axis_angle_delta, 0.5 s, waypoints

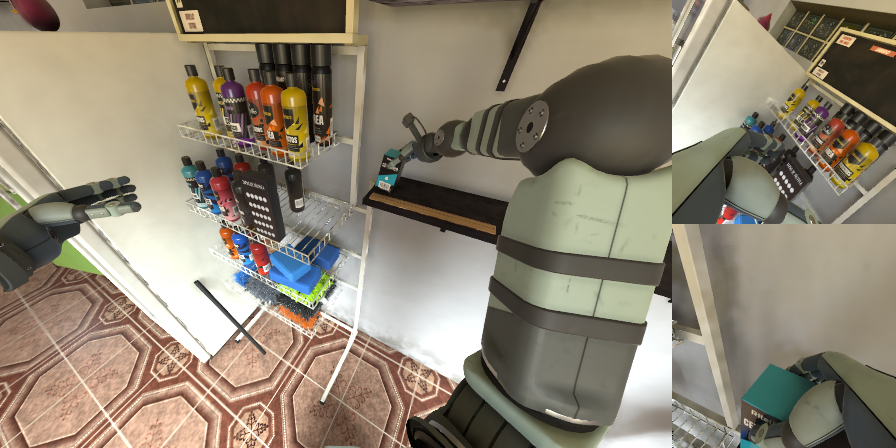R 575 -474 255, 61 38 -70, 53 -85 0, 48, tips 13 9 105, 18 69 105, 3 70 105, -10 70 102. L 496 83 358, 24 -97 -6, -97 -24 8, 81, tips 13 10 103, 18 -89 104, 3 -89 105, -11 -90 102. Camera 129 -42 524, 67 -37 -64, -48 -88 0

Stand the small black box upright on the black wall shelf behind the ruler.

right position: -0.1 0.3 0.0; gripper: 3.4; thumb: 0.1 1.4 -0.1; index: 0.0 -0.8 -0.1; middle: 0.0 -0.4 -0.1; ring: 0.0 -0.1 0.0
left position: 0.0 -0.1 0.0
